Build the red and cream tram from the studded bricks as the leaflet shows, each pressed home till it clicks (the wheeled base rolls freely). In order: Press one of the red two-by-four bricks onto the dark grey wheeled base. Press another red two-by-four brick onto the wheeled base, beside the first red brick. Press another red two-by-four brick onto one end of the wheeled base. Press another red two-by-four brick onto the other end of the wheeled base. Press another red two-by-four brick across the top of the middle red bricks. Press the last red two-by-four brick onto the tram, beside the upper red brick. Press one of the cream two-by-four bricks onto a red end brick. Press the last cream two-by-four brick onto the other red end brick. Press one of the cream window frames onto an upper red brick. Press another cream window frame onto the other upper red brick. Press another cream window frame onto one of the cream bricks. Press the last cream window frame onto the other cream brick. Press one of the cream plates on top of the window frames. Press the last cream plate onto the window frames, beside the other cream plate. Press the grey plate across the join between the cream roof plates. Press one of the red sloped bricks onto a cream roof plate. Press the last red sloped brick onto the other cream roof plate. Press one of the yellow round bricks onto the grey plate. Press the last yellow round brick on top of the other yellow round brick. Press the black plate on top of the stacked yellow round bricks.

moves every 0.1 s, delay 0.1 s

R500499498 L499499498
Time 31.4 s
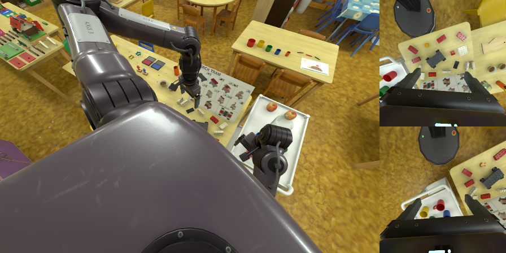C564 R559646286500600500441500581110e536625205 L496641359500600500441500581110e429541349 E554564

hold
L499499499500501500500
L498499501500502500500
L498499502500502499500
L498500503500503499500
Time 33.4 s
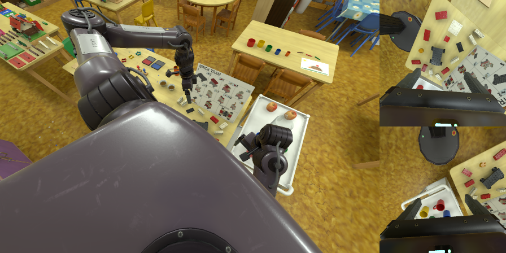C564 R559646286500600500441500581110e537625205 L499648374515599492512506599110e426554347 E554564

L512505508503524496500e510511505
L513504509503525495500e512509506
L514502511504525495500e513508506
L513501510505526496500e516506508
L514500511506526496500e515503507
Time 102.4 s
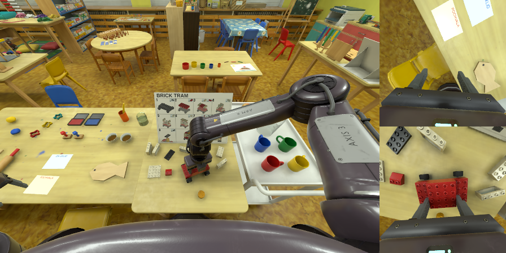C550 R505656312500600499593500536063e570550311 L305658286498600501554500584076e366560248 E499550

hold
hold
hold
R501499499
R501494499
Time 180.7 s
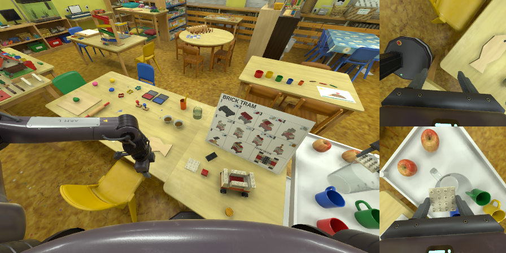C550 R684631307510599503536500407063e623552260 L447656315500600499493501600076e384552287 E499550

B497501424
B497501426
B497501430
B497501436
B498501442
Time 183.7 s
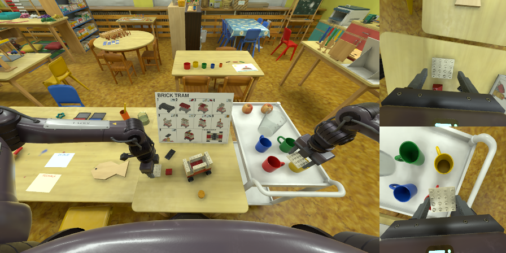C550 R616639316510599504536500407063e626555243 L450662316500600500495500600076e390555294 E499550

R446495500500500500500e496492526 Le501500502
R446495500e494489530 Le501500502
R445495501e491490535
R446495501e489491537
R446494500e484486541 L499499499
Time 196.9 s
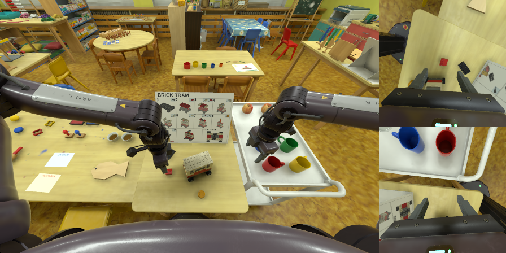C551 R567633321500600500518500402073e615536273 L465636312499600500474499597073e403534300 E499550

L447502495500504501500e460503468
L447503496500504501500e462505465
L448504496500503501500e464507462
L448504495500503501500e468510460
L448504496500504501500e470519458
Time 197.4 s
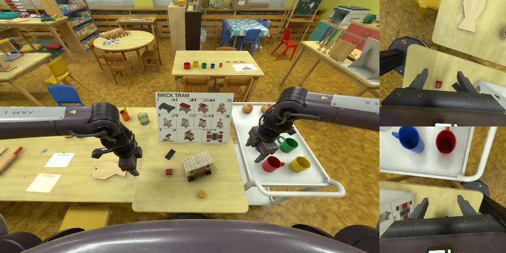C550 R567633322500600500518500402073e616536273 L433638310498600500482499598073e377538276 E499550

L448505496500504501500e474523457
L448506496500504501500e479522457
L448505497500504501500e484522459
L448505496500503501500
L448505496500503501500
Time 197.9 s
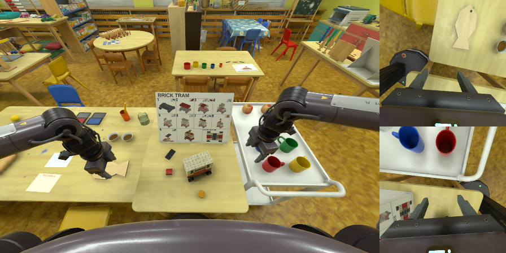C550 R567633322500600500518500402073e616536273 L403642308497600500489499599073e366551251 E499550

L449505496500504501500
L448505496500504501500
L448505497500504502500
L448505496500504502500
L449505496500504501500
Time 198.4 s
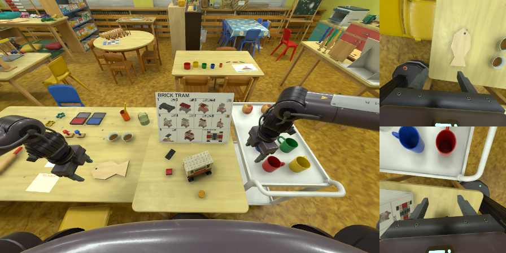C550 R567633322500600500518500402073e616536274 L377645307496600500495500600073e364556239 E499550

L449505496500504501500
L449504497501504501500
R501500499 L449504497501504501500
L449505496500504501500
L449505497500504502500
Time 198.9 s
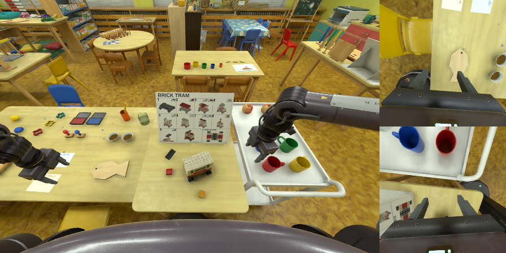C550 R567633322500600500518500402073e616536274 L348648306495600501503499600073e365558236 E499550

L449505497500503502500
L449504496500503501500
L451504496500504501500
L454506496500504501500
L461508497500503501500
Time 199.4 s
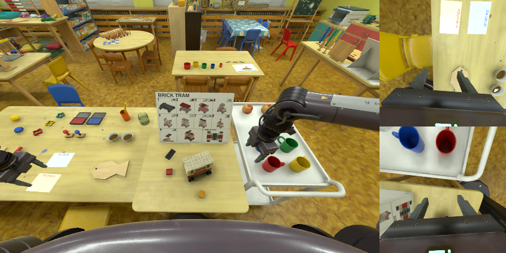C550 R567633322500600500518500402073e616537274 L319651304494600500510500600073e365555246 E499550

L469509498
L480509498501501501500
L491509498e504512513
L498506498500500501500
hold
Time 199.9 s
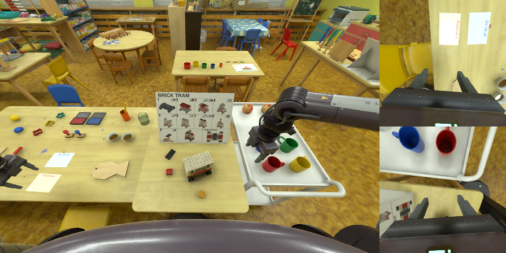C550 R567634322500600500518500402073e616537273 L307657303494600501513500599073e369559261 E499550

hold
hold
hold
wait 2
L503498499
hold
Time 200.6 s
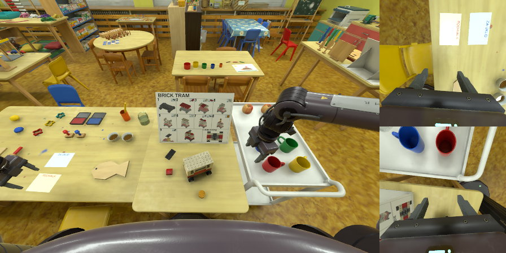C550 R567634322500600500518500402073e616537273 L307657303493600501513500599073e369560261 E499550

hold
hold
B500500498
B500500491
B501500482
B501501472
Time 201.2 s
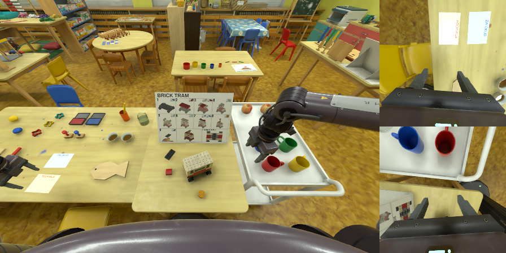C550 R567634322500600500518500402073e616537274 L307657303493600501513500599073e369559260 E499550

B501501464
B501501456
B501501450
B502501443
B502501437
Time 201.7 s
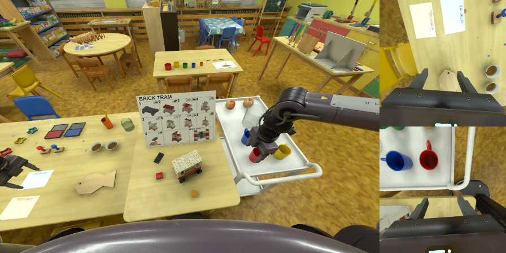C550 R567634322500600500518500402073e616537273 L307657303493600501513500599073e369559260 E499550

B502501431
B502502427
B502502424
B502501422
B502501421
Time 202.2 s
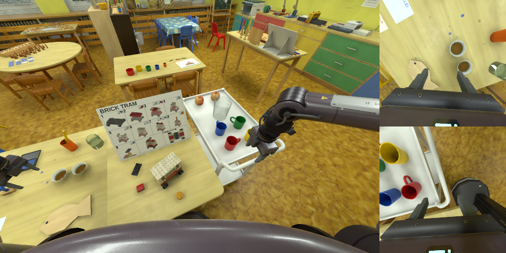C550 R567634322500600500518500402073e618537270 L307657303493600501513500599073e370559264 E499550

B502502421
B503502422
B503501424
B502501426
B502501430
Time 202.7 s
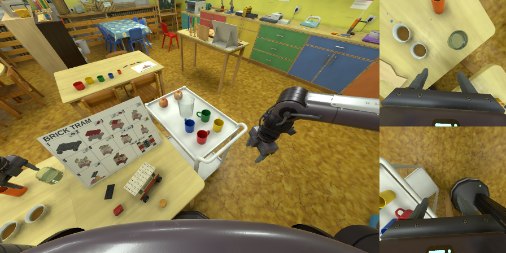C550 R567634322500600500518500402073e616537273 L307657303493600501513500599073e369559261 E499550

B502502435
B501502441
B501501447
B502500454
B501501462
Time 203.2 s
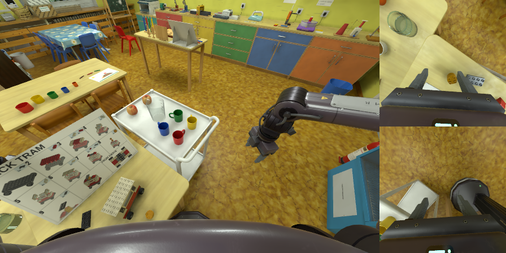C550 R567633322500600500518500402073e617537272 L307657303493600501513500599073e369559263 E499550

B501501470
B501500479
B500500488
hold
hold
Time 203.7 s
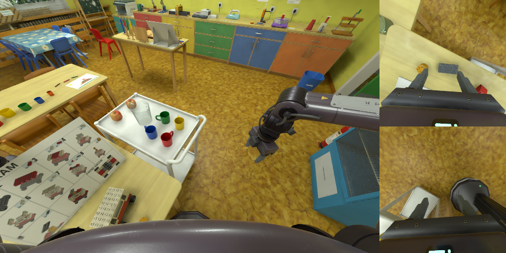C551 R567634322500600500518500402073e616537273 L307657303493600501513500599073e368559260 E499550

hold
hold
hold
L501498499500500500489
hold
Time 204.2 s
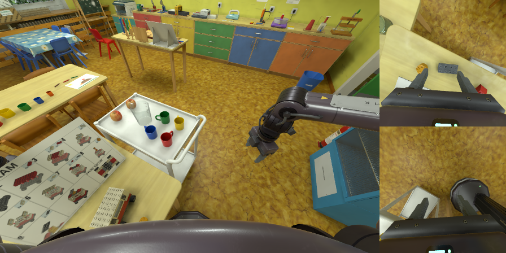C550 R567634322500600500518500402073e616537273 L307657303493600501513500599073e369559260 E499550

hold
L502499499
hold
hold
hold
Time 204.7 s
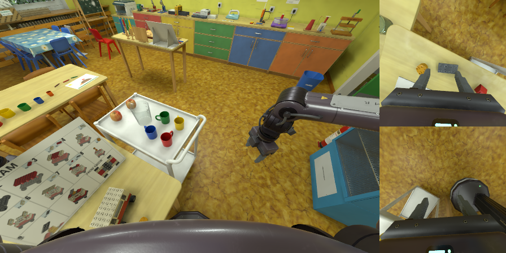C550 R567634322500600500518500402073e616537273 L307657303493600501513500599062e369559261 E499550

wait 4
L503503504500501500500
L504509510500502500500
L504516510500502501500
L503520506
L502517501
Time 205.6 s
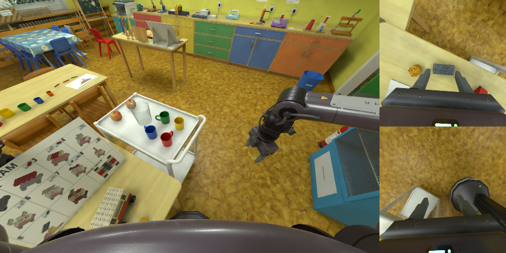C551 R567634322500600500518500402073e616537273 L308664307493600501515500599062e371564266 E499550

L502511499
L502505499
hold
hold
L501499499500500500460
L501499499500500500460
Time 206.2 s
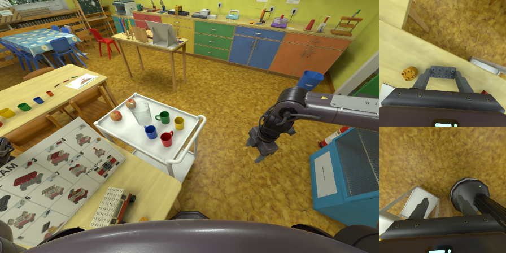C550 R567634322500600500518500402073e616537273 L309668307493600501515500599062e372567268 E499550

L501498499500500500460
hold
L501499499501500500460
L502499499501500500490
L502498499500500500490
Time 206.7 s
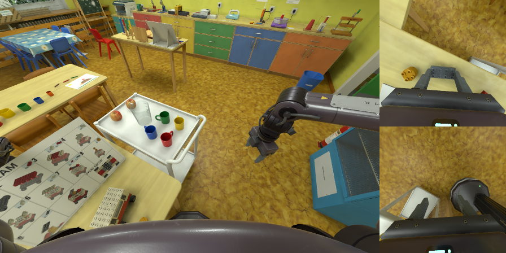C550 R567634322500600500518500402073e616537273 L308668307493600501515500599057e372567267 E499550

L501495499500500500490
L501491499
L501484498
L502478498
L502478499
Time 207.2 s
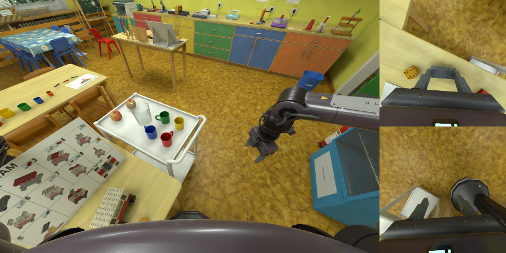C551 R567634322500600500518500402073e616537273 L309664307493600501515500599057e371564266 E499550

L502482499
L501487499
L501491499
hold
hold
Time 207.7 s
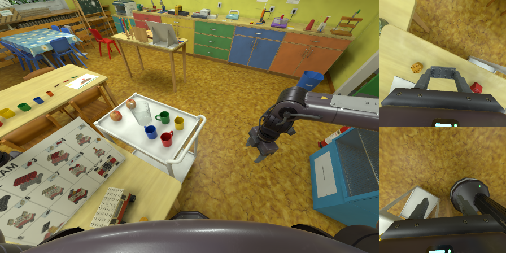C550 R567634322500600500518500402073e616537273 L309656307493600501515500599057e369559263 E499550

hold
B500500502
B500500508
B499500517
B499499527
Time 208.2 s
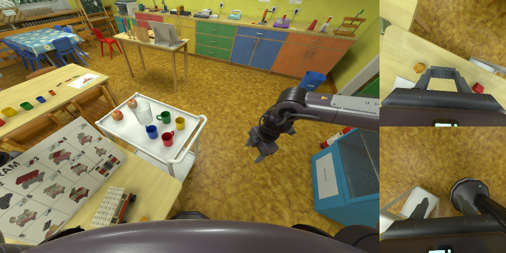C550 R567634322500600500518500402073e616537273 L309656307493600501515500599057e369559264 E499550

B499499535
B499499543
B499499550
B499498557
B498498563
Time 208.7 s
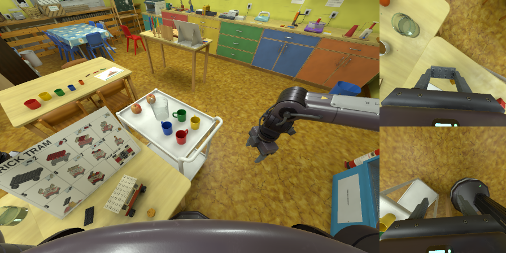C550 R567634322500600500518500402073e616537273 L309656307493600501515500599057e369559263 E499550

B498498568
B498498572
B498498576
B498498578
B498498578
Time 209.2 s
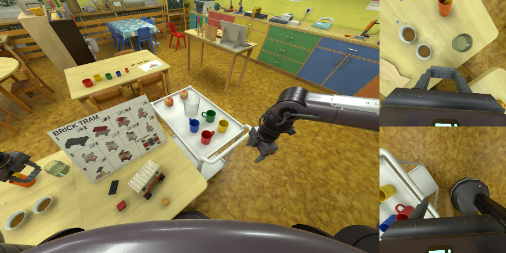C550 R567634322500600500518500402073e616537273 L309656307493600501515500599057e369559263 E499550

B498498578
B498498579
B498498577
B498499573
B498499569
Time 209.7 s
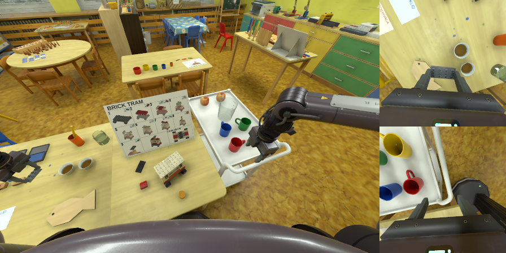C550 R567634322500600500518500402073e618537270 L309656307493600501515500599057e371559266 E499550

B498498565
B498498559
B499499552
B499499545
B499499537
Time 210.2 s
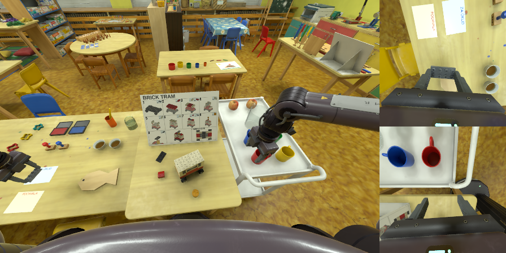C550 R567634322500600500518500402073e617537272 L309656307493600502515500599057e370559265 E499550

B499499529
B499499521
B500500512
hold
hold
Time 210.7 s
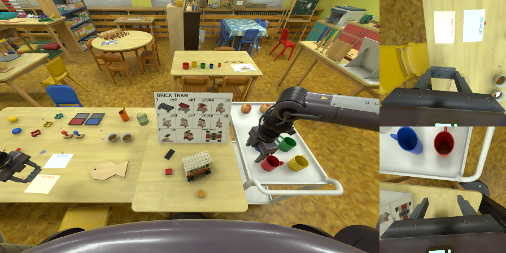C550 R567634322500600500518500402073e616537274 L309656307493600502515500599057e369559263 E499550

hold
hold
hold
R507499499500500500471 L509498499500501500500
R516499499500499500500 L518497500500503500500
